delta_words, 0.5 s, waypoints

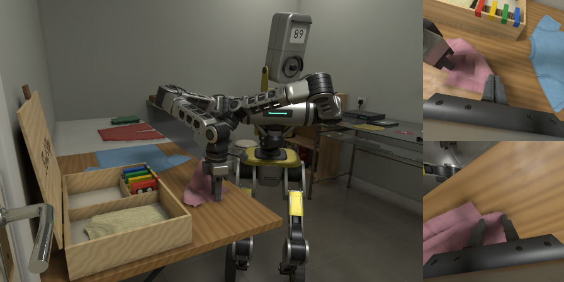R 17 409 819, -1 100 4, 21 4 -98, 35. L -18 324 973, -57 76 -29, -46 0 89, 2. Base. Camera 423, 0 27 96, 100 -1 0

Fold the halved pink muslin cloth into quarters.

R left 1 up 4 away 3 tipaway 0 open 1 L right 5 down 5 near 10 open 2 B500500500
